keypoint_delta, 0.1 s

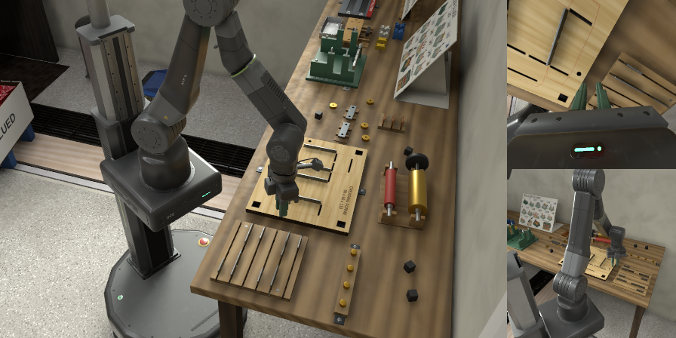R 76 987 913, 0 100 1, 29 1 -96, 17. Base. Camera 1039, 0 68 73, 100 0 0

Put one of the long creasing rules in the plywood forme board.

R478501473494500496505499501 B500500500
